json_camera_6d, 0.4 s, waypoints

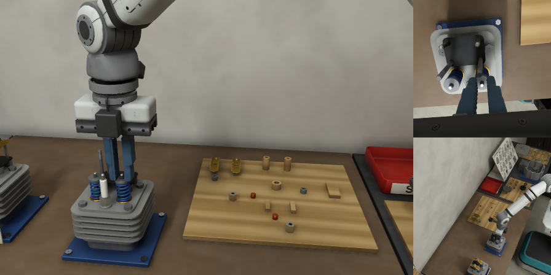R -134 54 653, 0 92 40, 99 5 -11, 13. Base. Camera 450, 0 -92 -40
{"arm": {"position": [-0.134, 0.054, 0.653], "rotation": [0.123, -0.393, 0.911, 0.992, 0.053, -0.111], "gripper": 0.013}, "base": [0.000, 0.000, 0.000]}

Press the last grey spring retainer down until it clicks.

{"arm": {"position": [-0.134, 0.052, 0.652], "rotation": [0.116, -0.398, 0.910, 0.993, 0.052, -0.105], "gripper": 0.028}, "base": [0.000, 0.000, 0.000]}
